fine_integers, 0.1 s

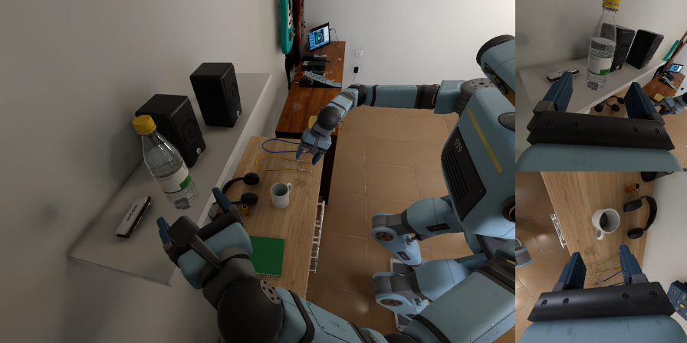R 614 -6 286, 38 19 -91, 92 5 40, 56. L 734 494 614, 75 -66 0, -66 -75 0, 84. Camera 538 670 931, 27 -64 -72, -96 -26 -12
61407,-648,28615,19719,21555,6084,5563,73445,49381,61377,17985,-6832,18010,8433

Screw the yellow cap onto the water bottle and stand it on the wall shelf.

done
